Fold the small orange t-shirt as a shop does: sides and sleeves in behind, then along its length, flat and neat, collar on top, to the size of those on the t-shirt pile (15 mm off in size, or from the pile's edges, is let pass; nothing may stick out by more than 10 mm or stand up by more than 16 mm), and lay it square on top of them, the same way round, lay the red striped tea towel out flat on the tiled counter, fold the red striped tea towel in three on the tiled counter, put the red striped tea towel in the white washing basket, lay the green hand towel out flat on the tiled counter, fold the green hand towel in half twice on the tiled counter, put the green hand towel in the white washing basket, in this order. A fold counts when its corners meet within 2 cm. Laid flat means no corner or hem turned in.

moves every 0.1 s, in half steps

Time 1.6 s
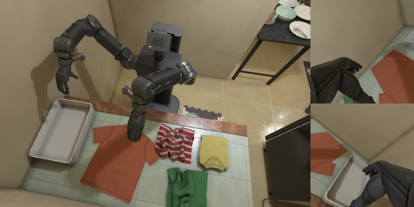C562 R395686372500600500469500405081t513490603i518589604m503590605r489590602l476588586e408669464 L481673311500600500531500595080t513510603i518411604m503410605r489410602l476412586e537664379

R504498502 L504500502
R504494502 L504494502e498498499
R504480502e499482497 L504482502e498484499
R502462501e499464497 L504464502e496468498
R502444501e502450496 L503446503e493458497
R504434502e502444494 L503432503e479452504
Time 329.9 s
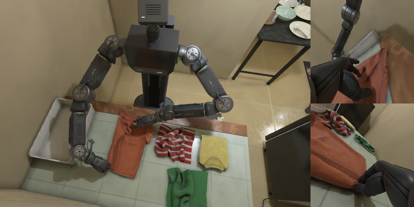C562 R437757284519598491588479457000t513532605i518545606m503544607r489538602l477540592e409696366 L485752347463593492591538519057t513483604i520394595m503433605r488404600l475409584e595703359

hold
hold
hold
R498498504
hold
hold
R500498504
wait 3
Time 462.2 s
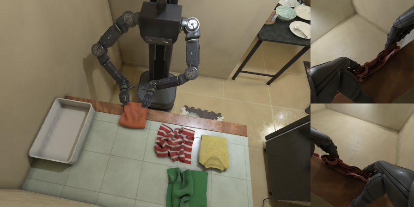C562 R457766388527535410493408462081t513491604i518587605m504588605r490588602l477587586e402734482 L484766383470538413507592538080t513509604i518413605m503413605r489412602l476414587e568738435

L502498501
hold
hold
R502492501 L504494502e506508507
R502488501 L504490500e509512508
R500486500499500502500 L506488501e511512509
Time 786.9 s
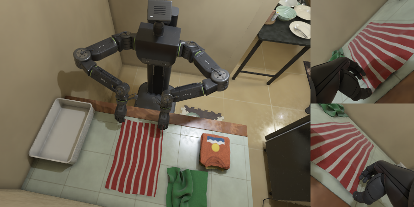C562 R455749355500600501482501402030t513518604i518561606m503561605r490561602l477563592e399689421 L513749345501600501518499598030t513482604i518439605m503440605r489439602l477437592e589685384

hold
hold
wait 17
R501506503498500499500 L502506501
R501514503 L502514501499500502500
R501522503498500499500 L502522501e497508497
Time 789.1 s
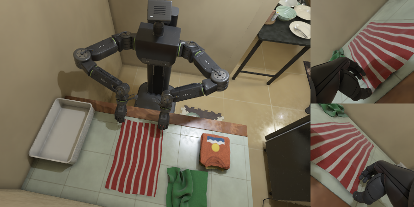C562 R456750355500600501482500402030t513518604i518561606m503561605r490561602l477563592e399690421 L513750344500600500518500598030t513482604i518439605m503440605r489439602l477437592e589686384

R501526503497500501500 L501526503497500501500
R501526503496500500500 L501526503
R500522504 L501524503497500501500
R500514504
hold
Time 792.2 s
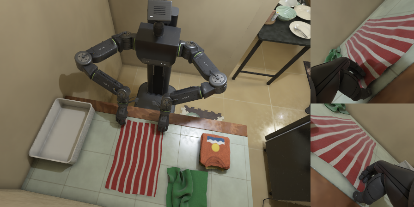C562 R455759355500600498482498402030t513518604i518560605m503560605r490561602l477563592e399694420 L513759344500600498519502598030t512482604i518440605m503439605r489439602l477437592e588691383

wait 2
Rm500501500
Ri500500499
L500504500
hold
R500504500m500500501
Ri500500501
Rt500500501
hold
Rm501501501
Rt500504500i500496500m500496500r500495500l500495500 Lt500496500i500504500m500504500r500505500l500504500
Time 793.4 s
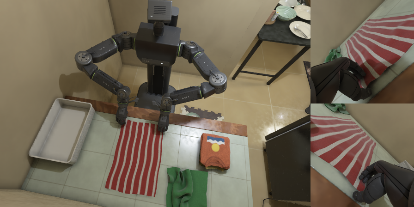C562 R456759355500600498482498402030t513518605i518561605m503560605r490561602l477563592e399694420 L513759344500600498519502598030t512482604i518440605m503439605r489439602l477437592e588691383

R500504500t500506500i500495500m500495500 L501504498t500495500i500505500l500505500
R499504497i500494500m500495500r500494500l500495500 L500504496i500505500m500505500r500505500l500505500
R498504495t500507500i500494500m500495500r500494500l500495500 Lt500495500i500505500m500504500r500505500l500505500
R499504493t500507499i500494500m500495500r500494500l500495500 L499504493t500495500i500505500m500504500r500505500l500505500
R499504493t500508499i500494500m500495500r500494500l500495500 Lt500494500i500505500m500504500r500506500l500505500
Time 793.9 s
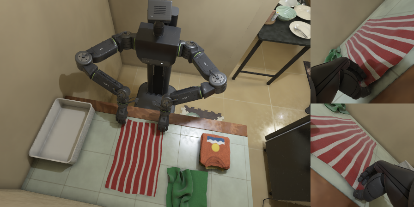C562 R455759354500600499482499402018t512522605i518553606m503553605r490552603l477555592e399694419 L513759344500600499519502598020t512479605i518446605m503446605r489447602l477445592e588691383

R499504493t500508499i500494500m500495500r500494500l500495500 L499504493t500494500i500506500m500504501r500506500l500505500
R498504495t500506500i500494500m500495500r500494500l500495500 L501504494t500492499i500506500m500504500r500506500l500505500
R498504495t500505500i500493500m500495500r500494500l500495500 L501504494t500491499i500506500m500505500r500506500l500505500
R498506495t500506500i500493499m500495500r500494499l500495500 L501504494t500492499i500506500m500505500r500506500l500505500
R500506496t500503499i500492498m500495500r500494499l500495500 L500504496t500494500i500506499m500505500r500506500l500505500
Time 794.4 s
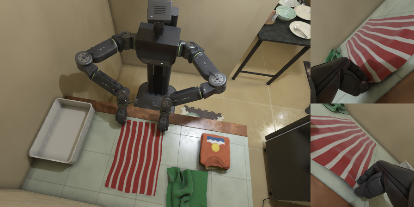C562 R455758353500600498482498402006t512527606i518545606m503545606r490542602l476547592e399694419 L513759342500600498519502598004t512471605i518455606m503453605r489456603l477453592e587691383

Rm500494500l500495500 Lt500495500i500506498m500505500r500506499l500505500
R501504498i500496499m500494500l501494500 Lt501494499i500505498m500505500l500505500
Rt501517495i499493497m500497498 Lt501492499m500505500l501504500
Rt503531488i498487494m501495496 Lm500505500
Rt505539479i497481490m501493494 L500504500t502484495i499505498m500503498
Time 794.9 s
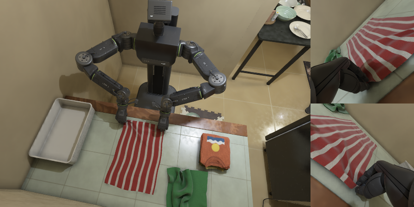C562 R455759352500600499482499402000t512530605i518541605m504541605r490538602l477540592e400694419 L512758342500600498519502598000t512471606i518459605m503459606r489462602l477459592e587691383

Rt505537479 Lt504470486i498513494m501507495
Lt506459476i497520489m501510493
Rm500490494 Lm501511494
Rt505536479i497480489 Lt506462477
hold
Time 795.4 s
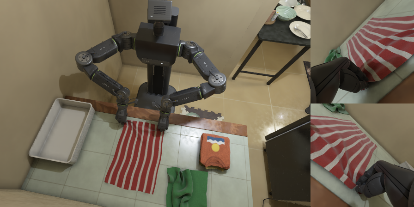C562 R455758352500600498482498402000t513532605i518541605m505543606r490538602l477540592e400694419 L512759342500600498519502598000t512467605i518458605m503459605r489462602l477460592e587691383

hold
hold
hold
R498498499 L500494500
R498490499 L501486498
R499480497 L499476497
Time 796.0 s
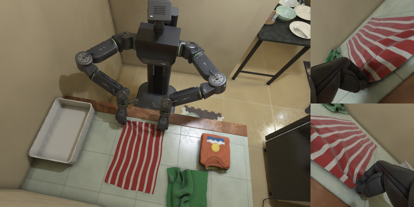C562 R455758352500600499482499402000t513532605i518541605m505542606r490538602l477540592e400694419 L512758341500600499519501598000t512467605i518458605m503459605r489462602l477460592e587691383

R499470497 L499468497
R498464499 L498464499
R499464497 L501464498
R499466497 L501468498
R499472497 L499472497
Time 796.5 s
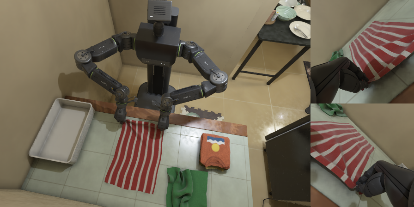C562 R455752351500600499482499402000t513533604i518541605m505542605r490538602l477540592e399691420 L512752340500600498519502598000t512467605i518458605m503459605r489462602l477460592e588688384

R500482500
R500490500 L500490500
hold
hold
hold
hold
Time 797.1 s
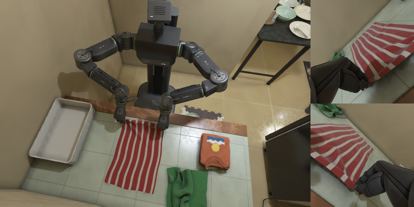C562 R455749350500600499482499402000t513533604i518541605m505542605r490538602l477540592e399690420 L512749340500600499519501598000t512467605i518458605m503459605r489462602l477460592e588687384

R501488498 L499488497
R501476494 L499476493
R498466488502500501500 L497466486503498499500e491480501
R498464484 L497462481
R496462479504500500500 L496462474504500500500
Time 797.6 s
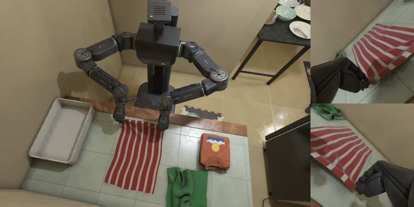C562 R455745349500600499482499402000t513533604i518541605m505542605r490538602l477540592e400688420 L512745338500600500518500598000t512467605i518458605m503459605r489462602l477460592e587684384

R496464474504500500500e515482489 L495464472504500500500
R497468472505500498500e519482486 L496468470504500500500
R496474474505500498500 L494474473504500500500
R496482483503500499500 L497482481
hold
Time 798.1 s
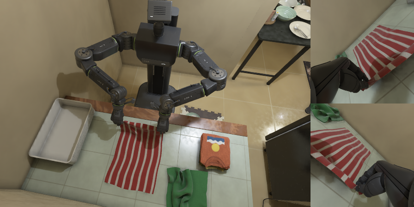C562 R454739343501600503482503402000t513533604i518541605m505542605r490538602l477540592e403685418 L511738332501600503518496598000t512467605i518458605m503459605r489462602l477460592e584682383

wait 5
L501500503
hold
L502500501
L502500501
hold
hold
